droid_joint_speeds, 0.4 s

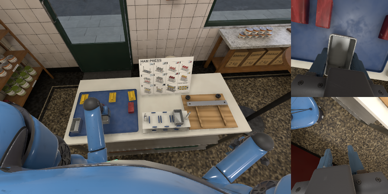R joints 44 -3 113 0 -110 -105, 316 -443 982, 0 0 -100, 87 -49 0, 40. L joints 24 -9 119 1 -99 -8, 388 347 987, 19 6 -98, 27 -96 -1, 55. Torso joints 831. Base. Camera 99 14 1744, 54 10 -84, 19 -98 0

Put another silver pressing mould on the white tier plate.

[0.00, 0.00, 0.00, 0.00, 0.00, 0.00, 0.58, -0.77, 0.11, -0.01, -0.17, -0.08, 0.69, 0.53, 0.000, 0.000, 0.000, 0.000]
